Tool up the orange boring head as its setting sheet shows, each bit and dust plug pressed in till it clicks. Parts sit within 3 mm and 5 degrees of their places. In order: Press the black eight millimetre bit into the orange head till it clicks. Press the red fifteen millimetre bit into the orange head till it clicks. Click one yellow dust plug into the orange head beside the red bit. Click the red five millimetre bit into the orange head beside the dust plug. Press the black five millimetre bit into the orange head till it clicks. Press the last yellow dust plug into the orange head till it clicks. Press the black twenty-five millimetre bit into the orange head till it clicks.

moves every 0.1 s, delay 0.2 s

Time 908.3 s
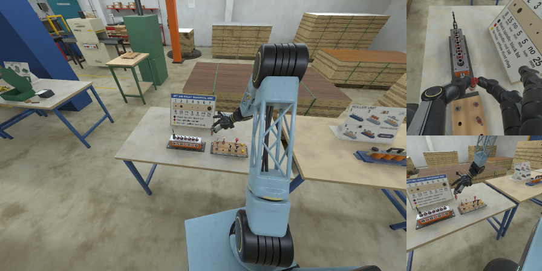C545 R511675444435569530537495593008t500483675i530598675m500514677r470594676e550536352

R443499503
R443499503500502500500
R443498502
R443498502501502500500
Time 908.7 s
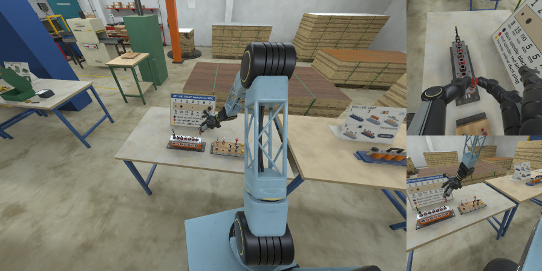C545 R491674446435570531539495592008t500483675i530598675m500514677r470594676e541536352

R443499503
R443499503500502500500
R445499503500502500500
R447500502501502500500
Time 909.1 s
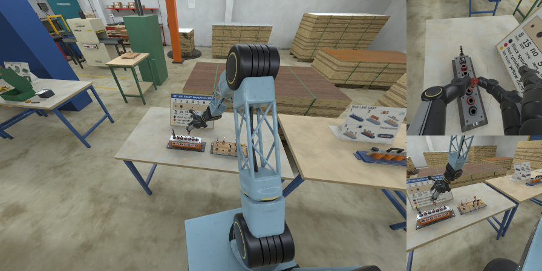C545 R468674447436570532541495591008t500483675i530598675m500514677r470594676e530538352

R459504501
R476509501
R492510501
R499506501
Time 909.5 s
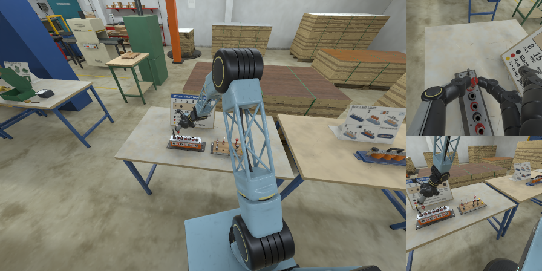C545 R451676448437570534542495591008t500483675i530598675m500514677r470594676e523540354

hold
hold
hold
R500502499
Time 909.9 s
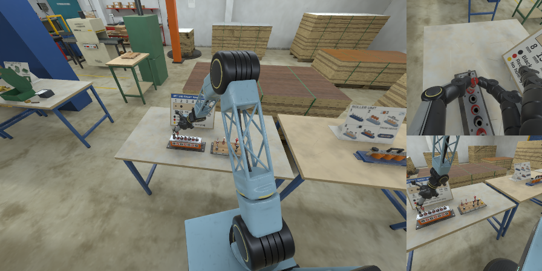C545 R450677448436569534542494590008t500483675i530598675m500514677r470594676e523542355

R499504498
R499505498e503503503
R500504499
R501504500
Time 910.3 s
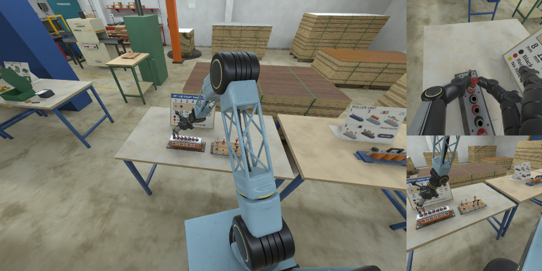C545 R450679447436569534542494590008t500483675i530598675m500514677r470594676e523542356

R500504500
R500505500
R500505500
hold
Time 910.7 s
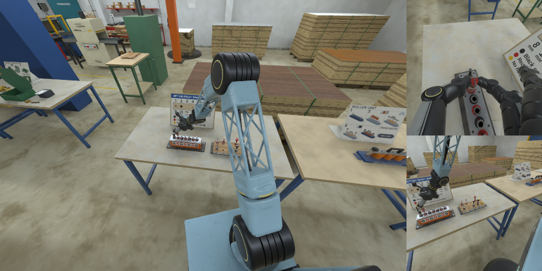C545 R450680447436569534542494590008t500483675i530598675m500514677r470594676e523543357

R500502499
R500502499499501500500
hold
R500501500
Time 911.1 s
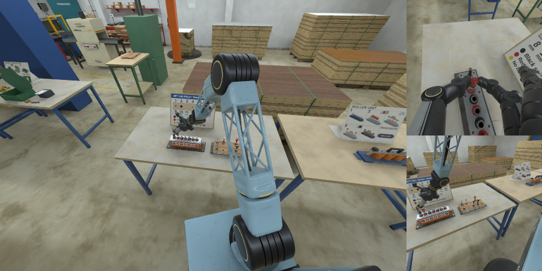C545 R450681447436569534543495590008t500483675i530598675m500514677r470594676e523543357

hold
R500504500
R500508500
R500511500
R500512500
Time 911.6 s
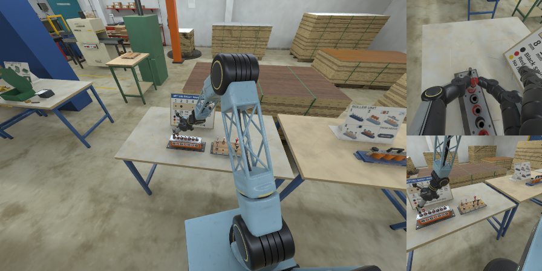C545 R450682448437569534543495590008t500484675i530598675m500514677r470594676e523544358

R500512499
R500513499
R500510500
R501510500
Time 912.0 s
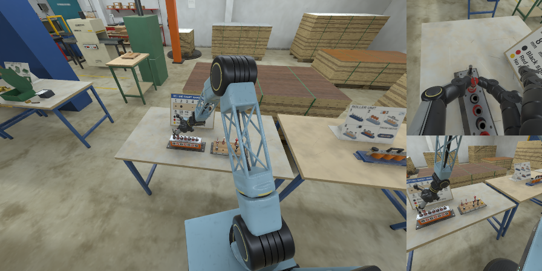C545 R450684448436569534543495590008t500484675i530598675m500515677r470594676e523546359

hold
hold
R500505500t500517493i500499500m500473487
R501501500t500506498m500490497
R500500500t500499500i500501500m500499500
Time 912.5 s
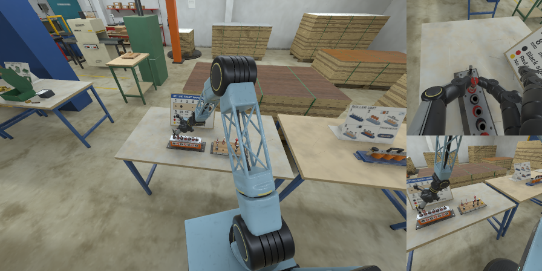C545 R450684448436569534543495590008t500484675i530598675m500515677r470594676e523546359

Ri500501500m500501500
R500501500t500499499
Rm500500499
Rt500498499m500502499
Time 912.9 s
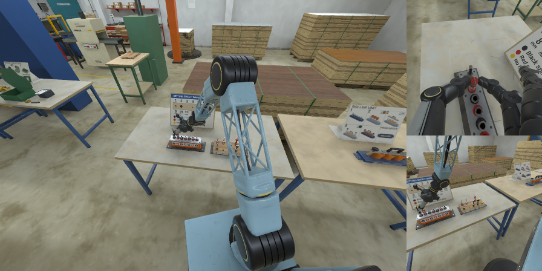C545 R450684447437569534543495590012t500481675i530598675m500517678r470594676e523545359

Rt500494500i500508495m500506499r500510495
R500496500t500492501i500514491m500507500r500519489
R500489500t500495501i500520487m500505501r500520489
R507481499i500516489m500502501r500519487
R519476496501501500500i500513490r500512491
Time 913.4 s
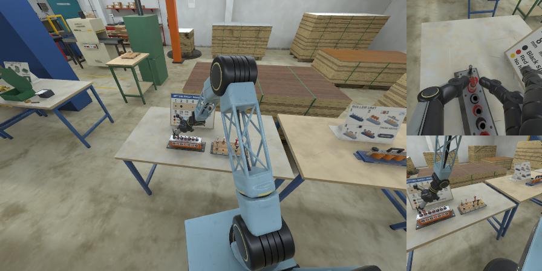C545 R450683447437569534543495590023t500476675i530607670m500522677r470606670e523544358

R535481493501502500500t500497500m500502500r500509493
R547492490500504501500i500505496
R554504489500504501500
R556510488500504501500i500501499r500501499
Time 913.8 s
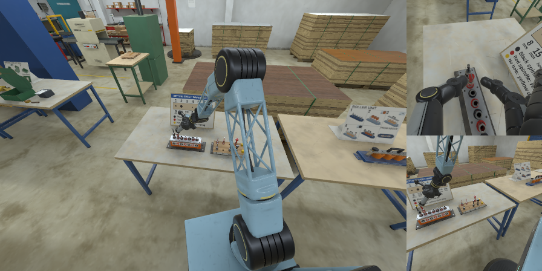C545 R462675445438569537546494589028t500473675i530623658m500524678r470624658e529537352

R555509488500504501500
R556509488500504500500
R556509489500504500500i500501499
R556509488500504501500
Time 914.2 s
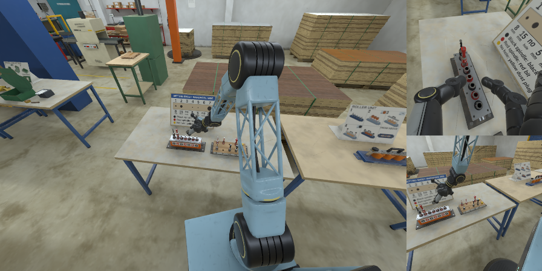C545 R482678441439568541551494586030t500472675i530624658m500525678r470624657e538535350

R556508488500505501500
R556508488500505500500
R555508489500504500500
R555509488499504501500
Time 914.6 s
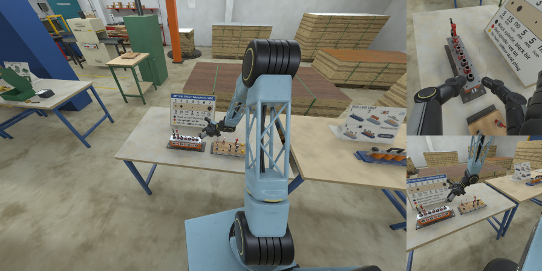C545 R504682436441567545556494582030t500472675i530624657m500525678r470625657e547534349

R556509489500504501500
R556509488500504500500
R555508488500504500500
R555508488500505501500
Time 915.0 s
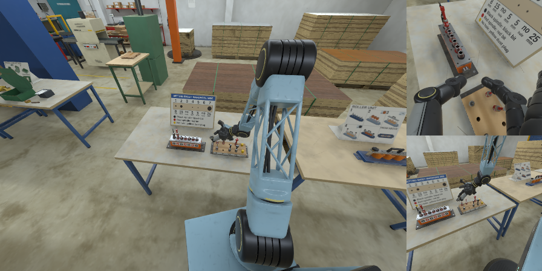C545 R527685431443567549561495579030t500472675i530624657m500525678r470625657e557535349

R556509488500505501500
R556509488500504500500
R555508489500504500500
R555508489500504501500
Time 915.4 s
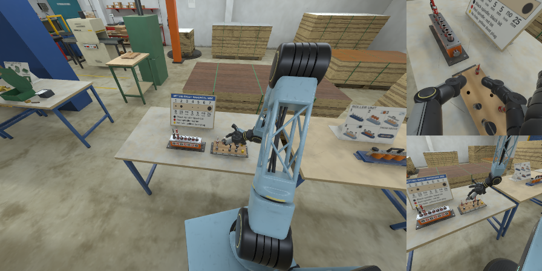C545 R550689426446566552566495575030t500472675i530624657m500525678r470625657e567537350

R553512489500504501500
R549519490500504500500
R538527492500504500500
R526534494
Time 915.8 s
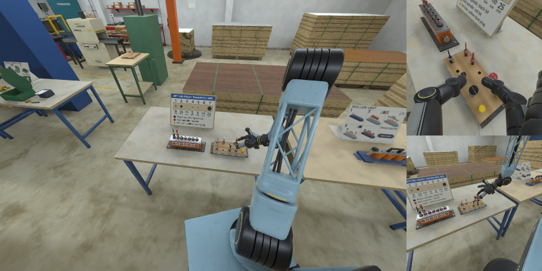C545 R572693422448565555570495571030t500472675i530624657m500525678r470625657e578542351

R515534497
R506527499
R501516499
hold
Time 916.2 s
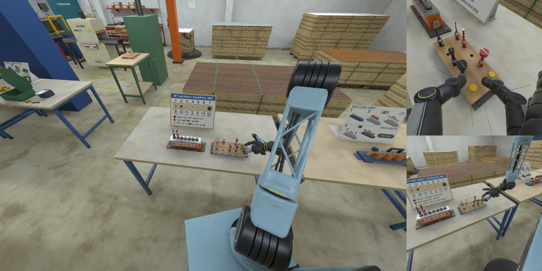C545 R581706420450565556572496569030t500472675i530624657m500525678r470625657e586552358

R500501500
hold
hold
R500507501
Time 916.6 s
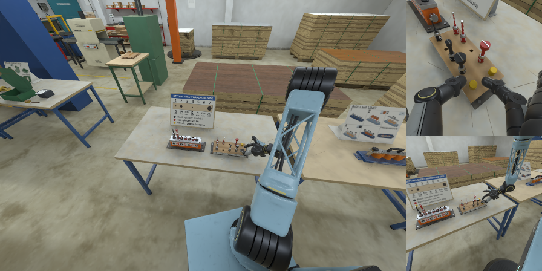C545 R582708420450566557572495569030t500472675i530624657m500525678r470625657e586553359

R499514501m500499500
R499518501t500504500m500495500
R500516500
R500510500m500495500
R500504500t500504500m500495500
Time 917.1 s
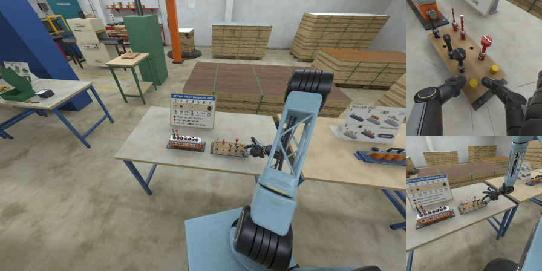C545 R581714420450566557572496569027t500473675i530624657m500523678r470625657e588558362

Rm500495500
Rt500503501m500495500
Rt500502499m500494498r500499501
Rt500511496i500495505m500481492r500495504
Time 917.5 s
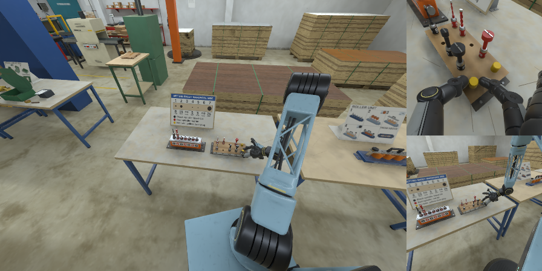C545 R581715420450566557572495569018t500477675i530624657m500518678r470625657e589559363

Rt500520491i500493506m500469484r500493506
Rt500523490i500493506m500466482r500493506
Rt500524490i500492506m500466482r500492506
Ri500492506r500492506
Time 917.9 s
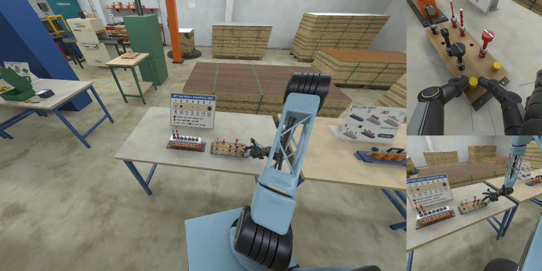C545 R581715420450566557572495569014t500478675i530620661m500516677r470620661e588559363

Rt500522490i500492506r500492506
R500496500i500492505r500492505
R500489500i500492505r500492505
R500475500i500493504r500493504
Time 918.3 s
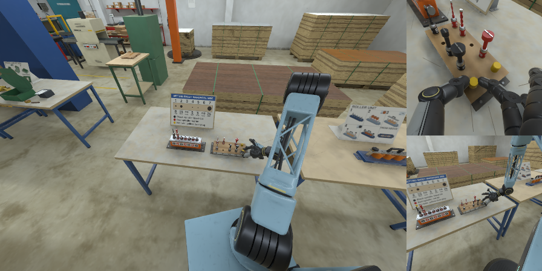C545 R581715420450566557572495569014t500479675i530611668m500516677r470611668e588559363

R499460500i500492504r500492504
R493449501
R484447503500499500500i500494503r500494503
R470456506500498500500i500494503r500494503
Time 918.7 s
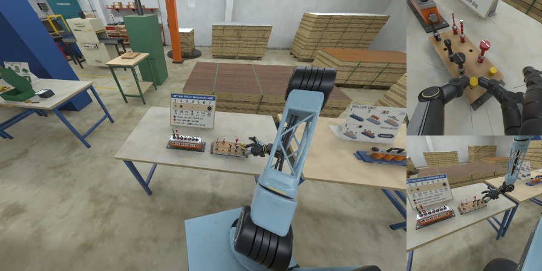C545 R581703420450566557572495569014t500479675i530602673m500516677r470602673e583547355

R456469510500497500500
R446484512500496501500
R443493513500496501500
R442498512500496500500
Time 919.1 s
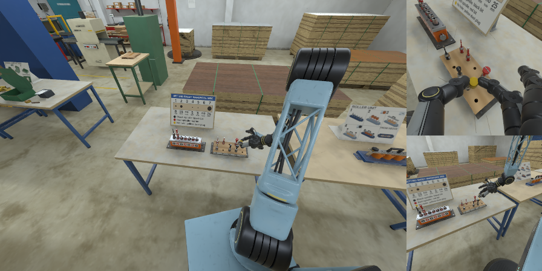C545 R568688423449566555571495571014t500479675i530596676m500516677r470596676e572537348

R442499511500496500500
R441499511501496500500
R442499512501497500500
R442499512500497500500
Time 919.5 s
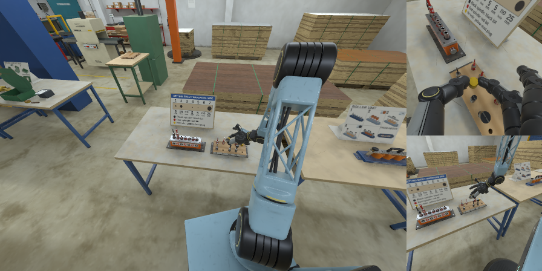C545 R544686428446565552567496575014t500479675i530595676m500516677r470595676e562536349

R441499512500497500500e472501506
R442499512500497500500e472502507
R442499512500496500500e473503506
R443498512500496500500
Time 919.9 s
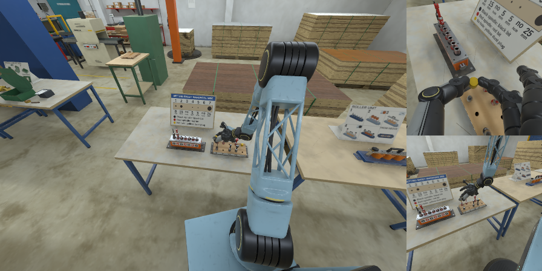C545 R517687433443566550563495578014t500479675i530595676m500516677r470595676e551536351

R443499512501497500500
R442498512501497500500
R442499511500496500500
R442499512500496500500
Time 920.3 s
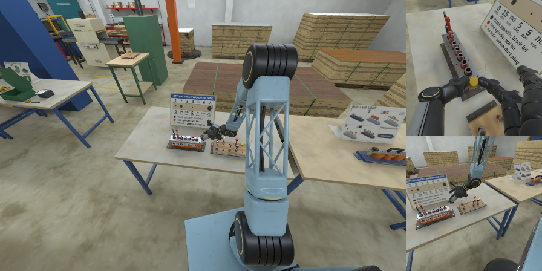C545 R497686438441565547559495581014t500479675i530595676m500516677r470595676e541538354

R442499512500497500500
R443499512501497500500e474509507
R446500511501497500500e474510507
R458504509e479511508
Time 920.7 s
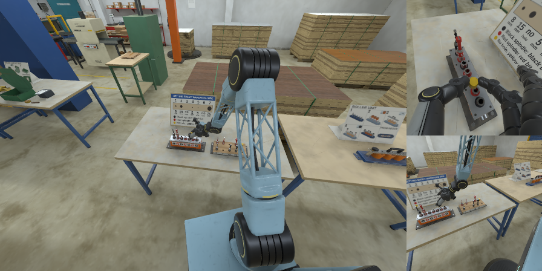C545 R473686443439566544555496584014t500479675i530595676m500516677r470595676e532542357

R475509505500499501500e487511508
R490510502
R499506500
hold
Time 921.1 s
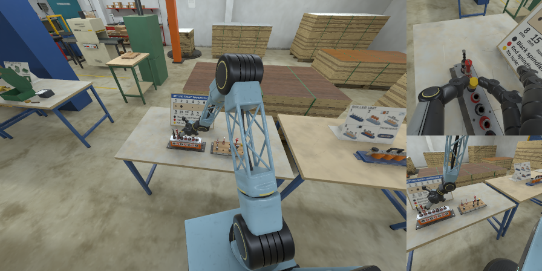C545 R458688446437565542552496585014t500479675i530595676m500516677r470595676e526546360

R501500499
hold
R500501501
R500502501
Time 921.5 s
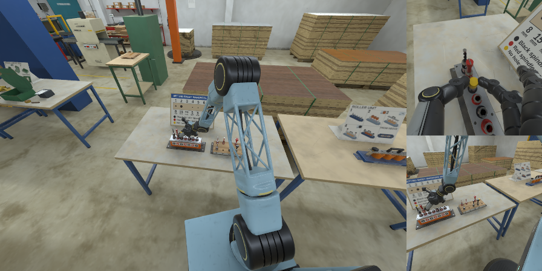C545 R458689446437565542552496585014t500479675i530595676m500516677r470595676e526546360

R500503502
R500504501
R500504501
R500504500
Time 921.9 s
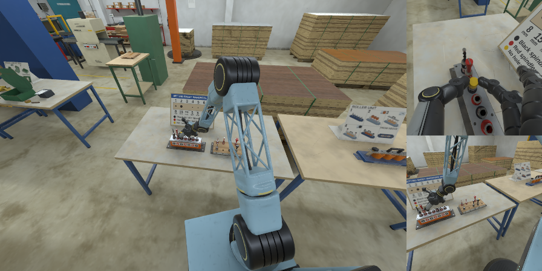C545 R458690446437565542552496585014t500479675i530595676m500516677r470595676e526547361

R500504500
R500505500
R500505500
R500504500
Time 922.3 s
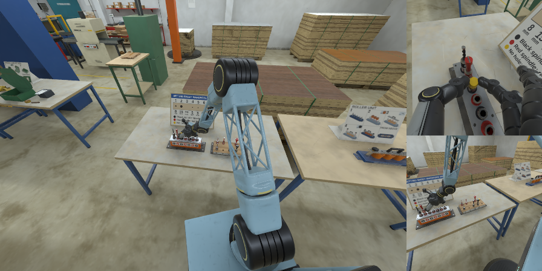C545 R458692446437565542552496585014t500479675i530595676m500516677r470595676e525548362

hold
hold
hold
R500505500
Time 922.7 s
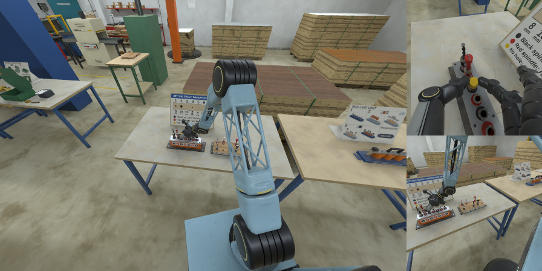C545 R458693447437565542552495585014t500479675i530595676m500516677r470595676e525549363

R500510500
R500513500
R500511500
R501512499500500499500
R500513500
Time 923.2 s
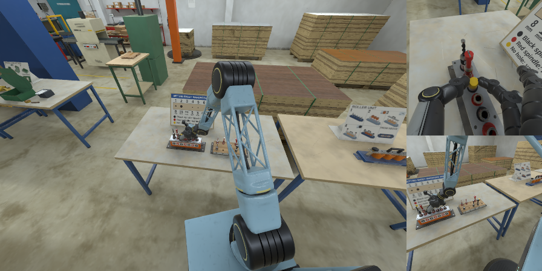C545 R458696447437565542552495585014t500480674i530595676m500516677r470595676e524551365

R501513500
hold
hold
R501506500t500511496m500481492
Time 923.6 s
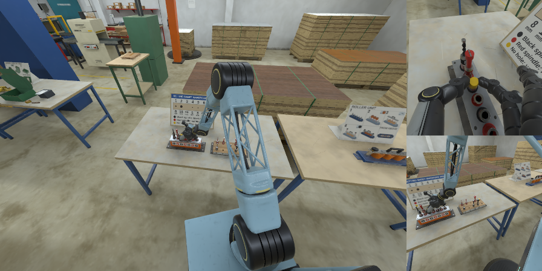C545 R457696447436564543552495585013t500480674i530595676m500516677r470595676e523552366

R501501500t500501500m500499500
R501500500t500499500m500500501
Rm500501500
Rt500500499
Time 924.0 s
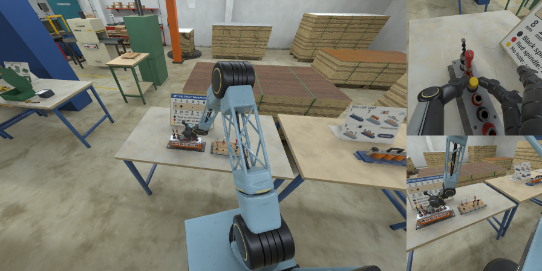C545 R458696447437565542552495585017t500478675i530595676m500518678r470595676e524551364

Rt500500499m500500499
Rt500496499m500503499
Rt500496500m500504500
R500499500t500496500
R500493500t500498501i500508496m500504501r500508496
R502487500i500517491m500503500r500517491
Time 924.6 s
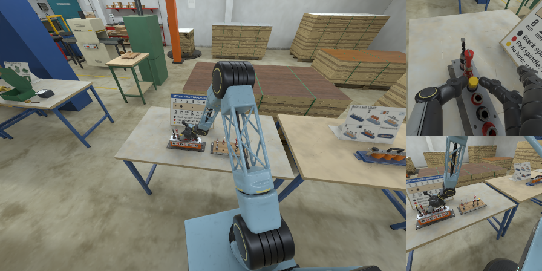C545 R458696447437565542552495585025t500474674i530595676m500522678r470595676e524551364

R514484500500498500500i500523486m500503500r500521488e512489493
R529486499500495499500t500500501i500519487r500519487e521490495
R544492500499493499500e530493499
R553498500499492499500t500500501i500508493e532498502
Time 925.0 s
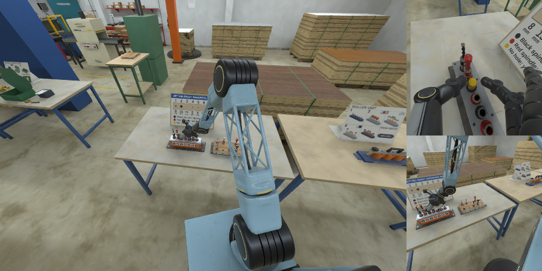C545 R461692447437565541551495586029t500473675i530613667m500525678r470613667e529547362

R557503500499491499500i500505495r500505496
R557504500499490499500i500504497
R557503500499490499500
R557503500499490499500i500501499r500505496
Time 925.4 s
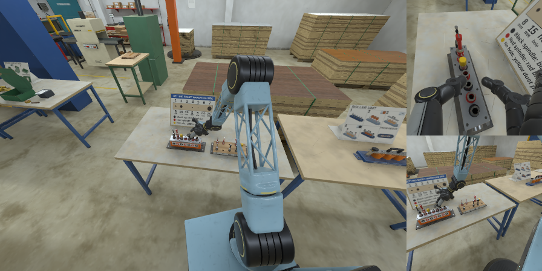C545 R482691446434567534541494591030t500473676i530623658m500525678r470618663e541547363

R557503499499491499500r500504496
R557503500499491499500i500501499r500503497
R557503500499491499500i500505496r500503497
R556504500499491499500i500505496r500505496
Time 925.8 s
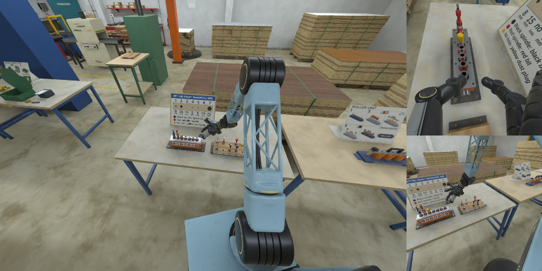C545 R505692446431568525529494596029t500473676i530621660m500525678r470622660e550549365

R553505500499491499500i500502498
R546505500500492499500r500503497e521513508
R531509500500495499500
R515512500i500502498
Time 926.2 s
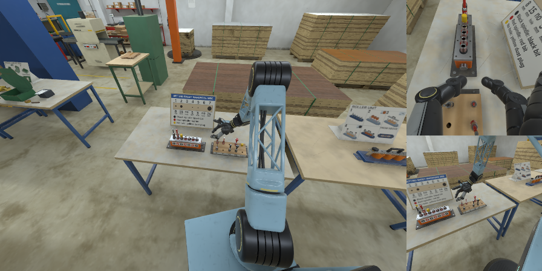C545 R527693445429569515516495599029t500473676i530624658m500525678r470625657e558554368

R504510500500499500500
hold
R500500500
hold
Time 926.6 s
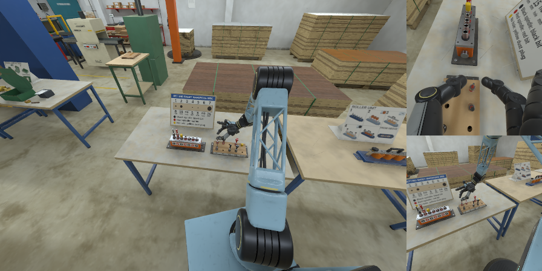C545 R533697445429569513513495599029t500473676i530622659m500525678r470625657e561557370

hold
hold
R500505500
R500511500
